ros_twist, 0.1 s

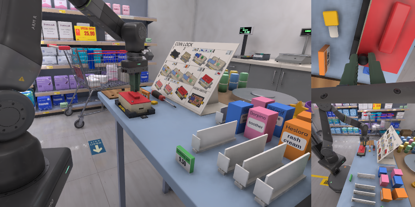R 395 313 68, 0 0 -100, -75 -66 0, 16. Base. Camera 370 -440 266, 14 93 -33, 99 -14 3

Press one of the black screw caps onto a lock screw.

twist: {linear: {x: -0.003, y: 0.000, z: 0.009}, angular: {x: 0.00, y: 0.01, z: -0.56}}
gripper: {position: 0.000}
cmd_vel: {linear: {x: 0.000, y: 0.000}, angular: {z: 0.00}}
